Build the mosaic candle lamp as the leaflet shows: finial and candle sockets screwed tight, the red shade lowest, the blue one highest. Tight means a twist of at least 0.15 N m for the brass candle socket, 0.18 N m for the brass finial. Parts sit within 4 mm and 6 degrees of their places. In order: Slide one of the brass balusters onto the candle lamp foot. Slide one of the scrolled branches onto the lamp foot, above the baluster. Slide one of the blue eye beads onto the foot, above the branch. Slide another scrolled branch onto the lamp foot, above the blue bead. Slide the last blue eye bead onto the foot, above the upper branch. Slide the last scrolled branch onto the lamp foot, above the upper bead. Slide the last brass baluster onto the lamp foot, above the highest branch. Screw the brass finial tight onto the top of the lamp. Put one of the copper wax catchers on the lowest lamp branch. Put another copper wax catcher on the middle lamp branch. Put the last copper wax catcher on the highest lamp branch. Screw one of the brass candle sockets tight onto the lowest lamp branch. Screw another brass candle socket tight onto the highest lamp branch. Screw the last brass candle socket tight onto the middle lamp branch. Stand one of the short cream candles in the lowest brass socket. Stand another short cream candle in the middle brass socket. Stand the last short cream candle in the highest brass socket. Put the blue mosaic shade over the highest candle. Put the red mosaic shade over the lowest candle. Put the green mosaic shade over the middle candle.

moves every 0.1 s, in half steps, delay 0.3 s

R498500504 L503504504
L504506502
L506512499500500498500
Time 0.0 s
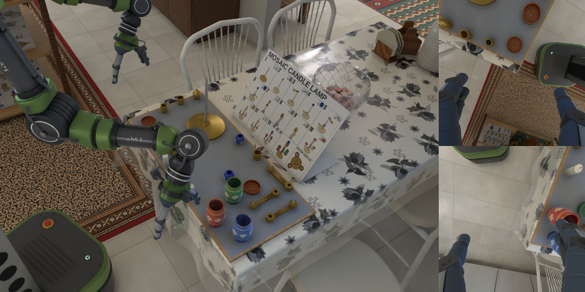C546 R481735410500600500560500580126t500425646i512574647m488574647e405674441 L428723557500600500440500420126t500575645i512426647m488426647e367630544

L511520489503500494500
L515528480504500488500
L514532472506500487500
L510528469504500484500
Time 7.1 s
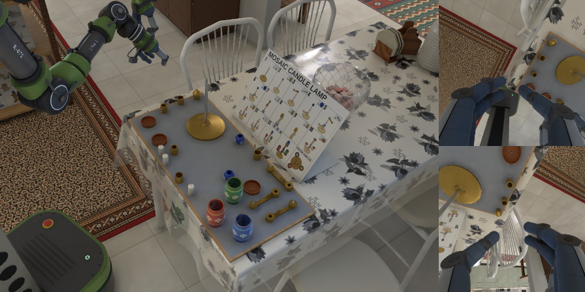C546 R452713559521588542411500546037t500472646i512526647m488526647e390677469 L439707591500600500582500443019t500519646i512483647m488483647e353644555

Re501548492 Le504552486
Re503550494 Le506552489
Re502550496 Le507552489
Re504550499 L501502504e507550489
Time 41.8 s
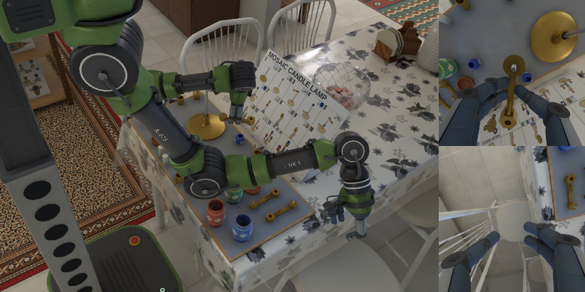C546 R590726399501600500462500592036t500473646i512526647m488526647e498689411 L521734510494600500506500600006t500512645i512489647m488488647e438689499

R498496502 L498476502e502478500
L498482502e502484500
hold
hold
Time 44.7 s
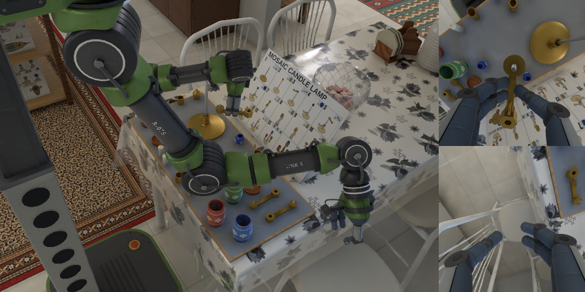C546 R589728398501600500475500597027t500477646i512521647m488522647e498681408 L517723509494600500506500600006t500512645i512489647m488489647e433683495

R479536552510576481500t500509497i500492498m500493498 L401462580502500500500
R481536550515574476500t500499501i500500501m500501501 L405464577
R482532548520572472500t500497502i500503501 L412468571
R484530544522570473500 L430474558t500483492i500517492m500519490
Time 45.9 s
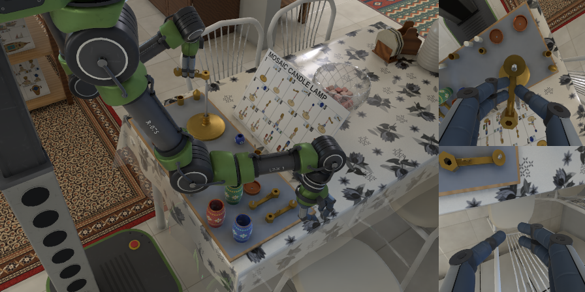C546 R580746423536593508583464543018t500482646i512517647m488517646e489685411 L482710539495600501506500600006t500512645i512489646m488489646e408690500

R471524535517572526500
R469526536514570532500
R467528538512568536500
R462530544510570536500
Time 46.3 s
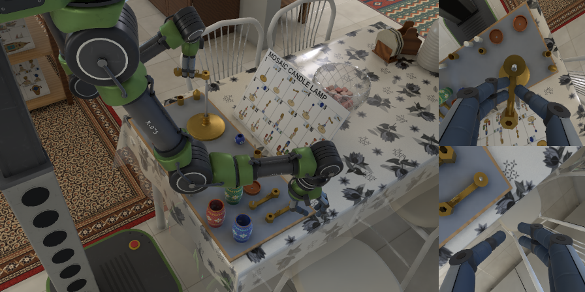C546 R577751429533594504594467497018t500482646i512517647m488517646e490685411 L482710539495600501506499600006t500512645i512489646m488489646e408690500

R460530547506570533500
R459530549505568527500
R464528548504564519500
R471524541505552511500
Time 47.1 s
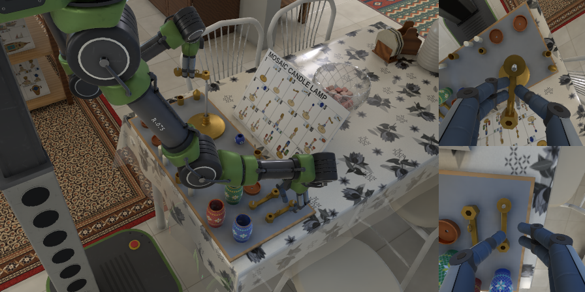C546 R564762444500600499565499424018t500482646i512517647m488517646e494683413 L482710539495600501506499600006t500512645i512489646m488489646e408690500

hold
hold
hold
R496496498
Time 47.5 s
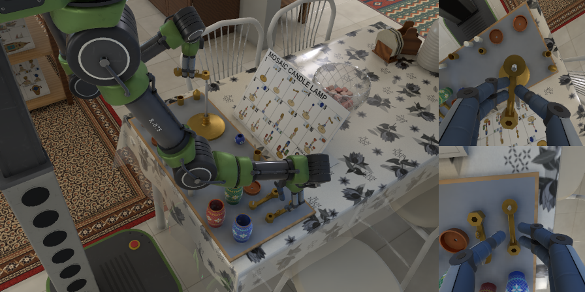C546 R563763446500600500557500418018t500482646i512517647m488517646e492684413 L482710539495600501506499600006t500512645i512489646m488489646e408690500

R495494495
hold
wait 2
L500502514496500501500
L502506529490500503500
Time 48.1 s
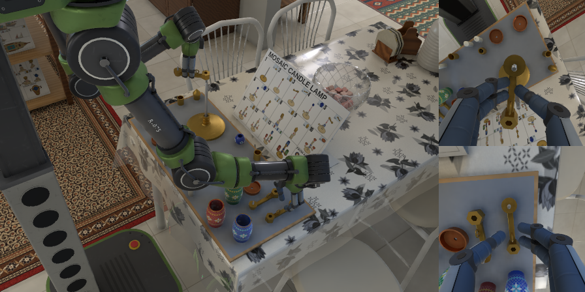C546 R562763446500600500557500418018t500482646i512517647m488517646e491684412 L482710539495600501506499600006t500512645i512489646m488489646e408690500

L502510531
L501512522494500501500
L498514512
L498512504
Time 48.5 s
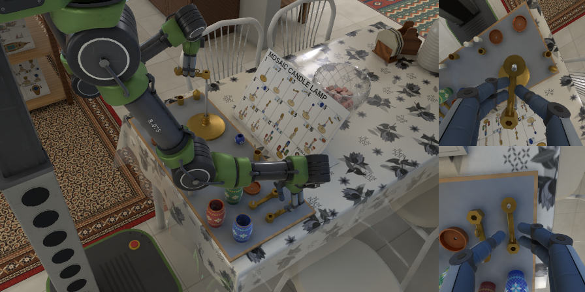C546 R562763446500600500557500418018t500482646i512517647m488517646e491684412 L483711541494600497506503600006t500512645i512489646m488489646e409690501

L498512500
L498514500500502498500
L496516499
L494518499
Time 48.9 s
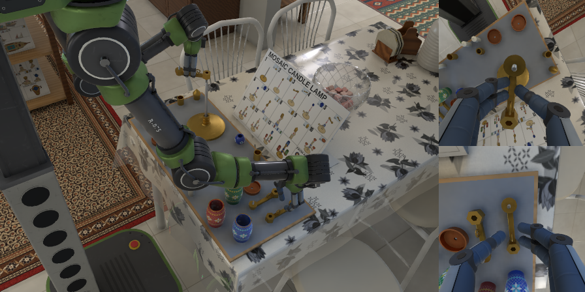C546 R562763446500600500557500418018t500482646i512517647m488517646e491684412 L483714544493600496506505600006t500512645i512489646m488489646e410690502

L496516499
L498514500
L498512500
L498510500
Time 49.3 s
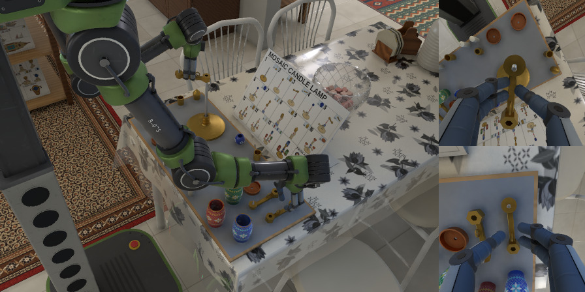C546 R562763446500600500557500418018t500482646i512517647m488517646e491684412 L483717543493600496507505600006t500512645i512489646m488489646e408690502

L498510500
L498512500
L498514500
L496516499
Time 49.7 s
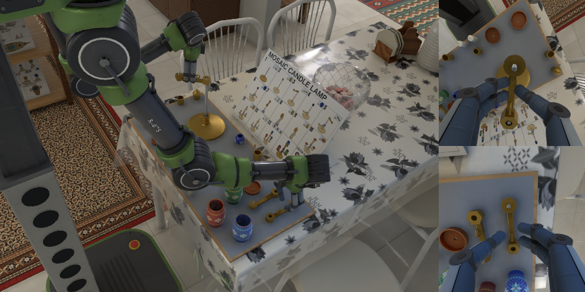C546 R562763446500600500557500418018t500482646i512517647m488517646e491684412 L483720544493600496507505600006t500512645i512489646m488489646e408690501

hold
hold
hold
hold
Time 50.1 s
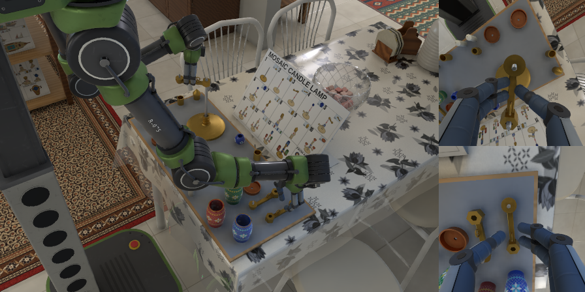C546 R562763446500600500557500418018t500482646i512517647m488517646e491684412 L483722544494600496507505600006t500512645i512489646m488489646e407691501

L498518500500500502500
L498538500
L498558500
L496568499
L496574499
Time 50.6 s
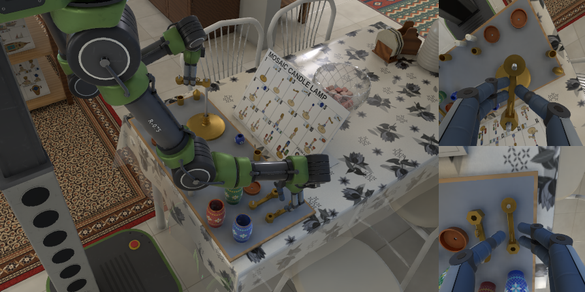C546 R562763446500600500557500418018t500482646i512517647m488517646e491684412 L483723544494600496507505600006t500512645i512489646m488489646e406691501

L496574499
L496574499
L496574501
L496574501
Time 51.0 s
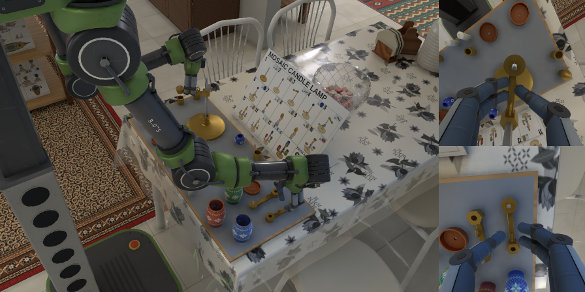C546 R562763446500600500557500418018t500482646i512517647m488517646e491684412 L483735543493600495507505600006t500512645i512489646m488489646e405691500

L496568499
L496554499
L496540499
L496528499
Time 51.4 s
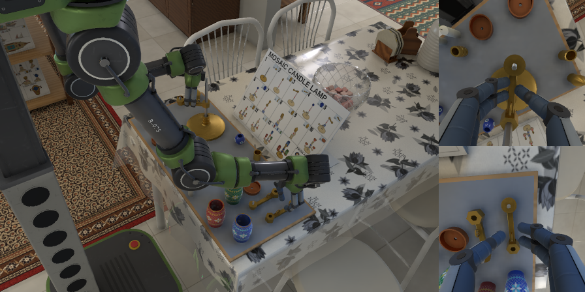C546 R562763446500600500557500418018t500482646i512517647m488517646e491684412 L483748544493600495507505600006t500512645i512489646m488489646e404691500

L496520499
L498512500
hold
hold
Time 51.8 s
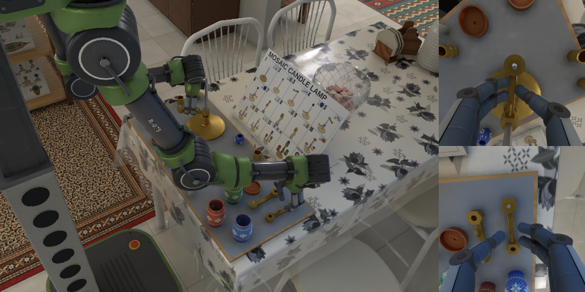C546 R562763446500600500557500418018t500482646i512517647m488517646e491684412 L483757543493600495507505600006t500512645i512489646m488490646e404691500

L496498501
hold
Lt500486495i500513495m500514494
Lt500495498i500504498m500505498
Lt500501500i500499500m500499500
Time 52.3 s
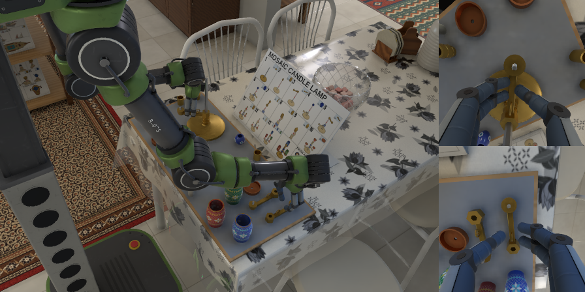C546 R562763446500600500557500418018t500482646i512517647m488517646e491684412 L483759544493600496507505600006t500512645i512489646m488489646e404691500

Lt500502500i500498500m500498500
L498496500t500503500i500497500m500497500
L500480500t500504500i500496500m500496500
L502460500t500512500i500488500m500488500
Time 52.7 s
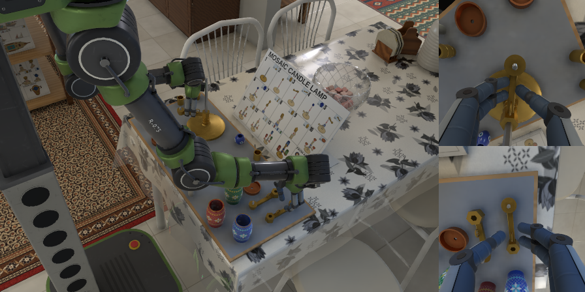C546 R562763446500600500557500418018t500482646i512517647m488517646e491684412 L483759544493600496507505600009t500514645i512488647m488488646e404691500

L503448490t500517500i500482500m500482500
L503448474501502496500i500484500
L501466442499504492500
L499488411500506486500m500495500
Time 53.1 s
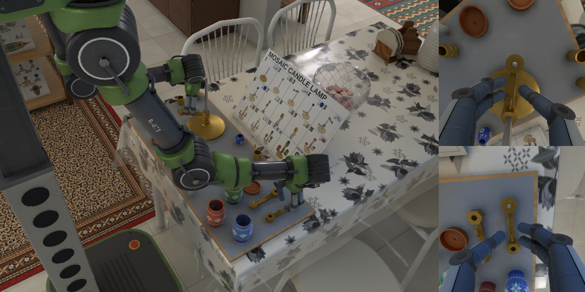C546 R562763446500600500557500418018t500482646i512517647m488517646e491684412 L483755544493600496507505600024t500522646i512481647m488481646e404691500

L500508387498506482500
L500518375499508478500t500501500
L503524371497510475500
L510528376497512473500
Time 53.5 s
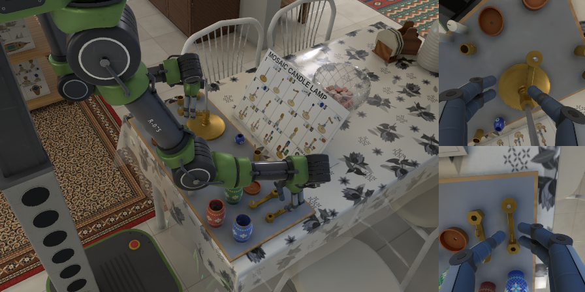C546 R562763446500600500557500418018t500482646i512517647m488517646e491684412 L484750533498600496509504599048t500533646i512468647m488468646e400691498

L537534398496512471500
L566538428496512471500
L589534481495512473500
L601528529495510473500
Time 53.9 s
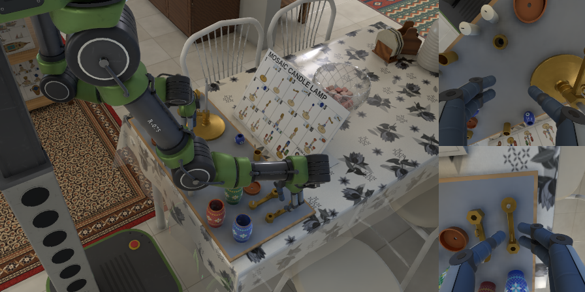C546 R562763446500600500557500418018t500482646i512517647m488517646e491684412 L486754510513599496516502599049t500534646i512468647m488468646e390691497

L605522564495510473500
L601518578495510473500
L594514581495510475500
L585512576497508479500
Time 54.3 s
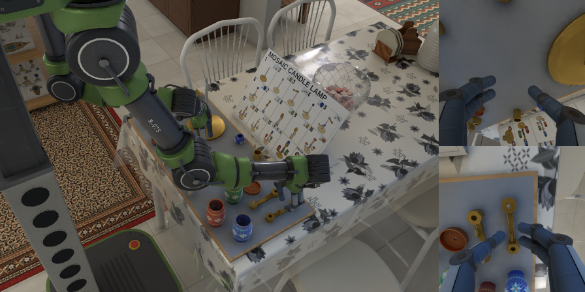C546 R562763446500600500557500418018t500482646i512517647m488517646e491684413 L502760508528596492523501597049t500534646i512468647m488468646e395691497

L568510563498506484500
L550506547500504488500
L529502528
L512500514
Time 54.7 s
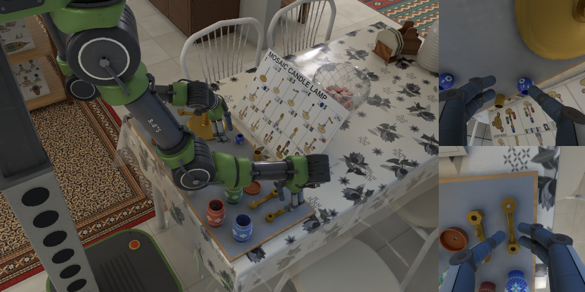C546 R562763446500600500557500418018t500482646i512517647m488517646e491684412 L519763521540591487529501596049t500534646i512468647m488468646e407691498

hold
hold
hold
L504510499500498500500
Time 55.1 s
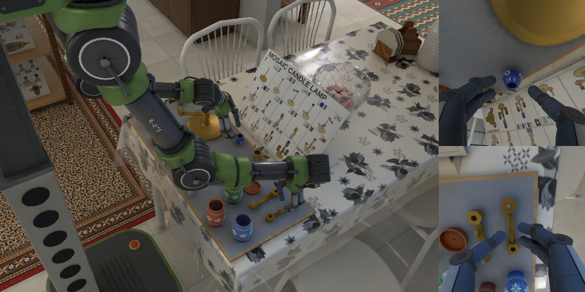C546 R562763446500600500557500418018t500482646i512517647m488517646e491684412 L524763525543589486530500595049t500534646i512468647m488468646e413690500

L510522497
L515532496
L517534494
L515532494
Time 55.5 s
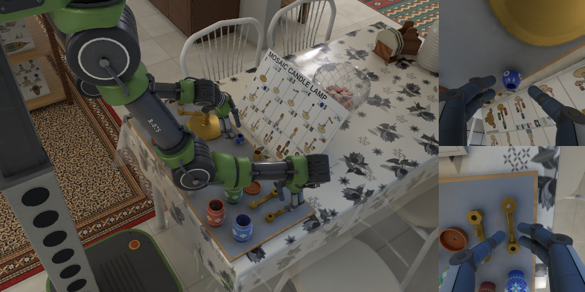C546 R562763446500600500557500418018t500482646i512517647m488517646e491684412 L524765525543589487529500596049t500534646i512468647m488468646e413690500

L513526496
L506516497
hold
hold
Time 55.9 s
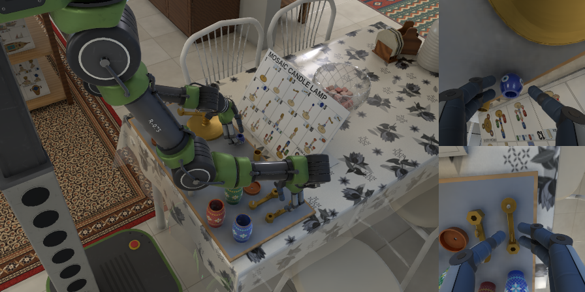C546 R562763446500600500557500418018t500482646i512517647m488517646e491684412 L528771525543589487529500596049t500534646i512468647m488468646e419688501

hold
Lt500496500i500504500m500504500
Lt500495500i500505500
Lt500495500i500505500m500505500
Lt500495500i500505500m500505500
Lt500495500i500505500m500504500
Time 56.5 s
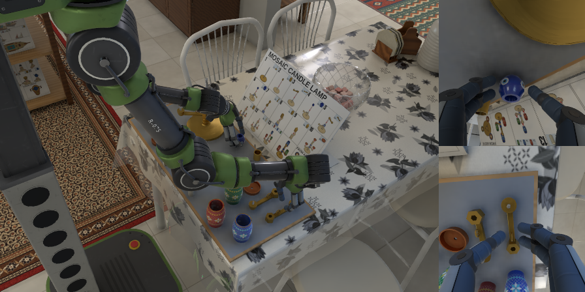C546 R562763446500600500557500418018t500482646i512517647m488517646e491684412 L529772524543589487529500596048t500533646i512468647m488468646e421688501

Lt500495500i500505500m500504500
Lt500495500i500505500m500504500
Lt500499500i500505500m500504500
Li500500499m500504501
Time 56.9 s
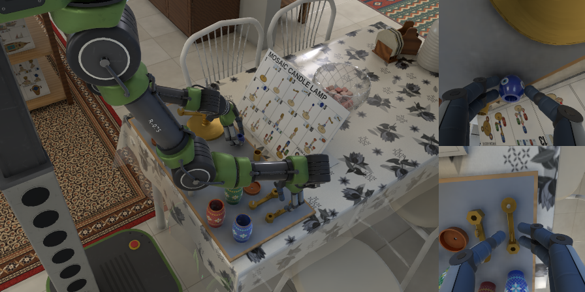C546 R562763446500600500557500418018t500482646i512517647m488517646e491684412 L529772524543589487529500596036t500527646i512474647m488474646e421688501

L498496500t500496499i500503499m500501500
L498482500t500491497i500506498m500504499
L498462500t500486496i500509498m500507498
L496444501498498500500t500487496i500510498m500509497
L496428501
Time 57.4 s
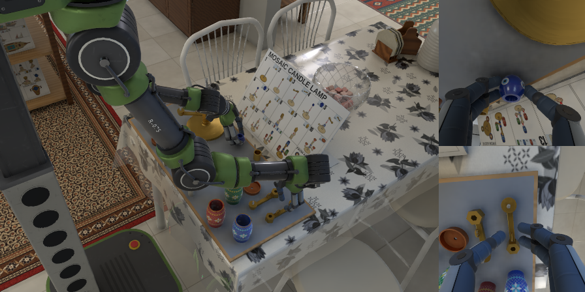C546 R562763446500600500557500418018t500482646i512517647m488517646e491684412 L529772524543589487529500596032t500526646i512476647m488477647e421688501

L494412503500496500500i500510497m500510496
L494396503500496500500m500510497
L491386505500494500500i500510497
L489380505500492500500
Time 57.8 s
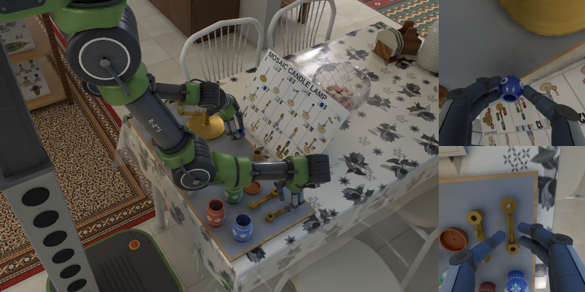C546 R562763446500600500557500418018t500482646i512517647m488517646e491684412 L528764524543589487528500596029t500523645i512477647m488477647e417689501

L489378505500492500500
L487378504500492500500
L483378510500492500500
R498498500 L476380515500492500500
